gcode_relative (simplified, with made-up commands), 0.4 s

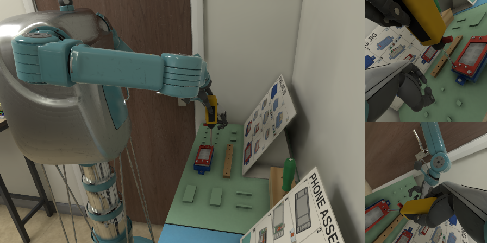R 449 114 212, 35 -5 -93, 11 99 -1, 37, tips 19 19 125, 21 70 125, 4 72 125. L 483 198 70, 0 -1 -100, -84 54 -1, 5, tips 17 -32 107, 18 -61 107, 7 -44 74. Base. Camera 328 -820 624, 1 89 -45, 100 -4 -6

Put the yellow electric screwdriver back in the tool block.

T1 G91 G1 X-0.3 Y0.4 Z-0.1 A-0.3 B0.2 C0.1 S21.6
T1 M100 (thumb) -12.5 -3.4 2.1
T1 M100 (index) 0.6 1.2 0.5
T2 G91 G1 X0.0 Y0.0 Z0.0 A0.0 B0.0 C0.0 S5.4
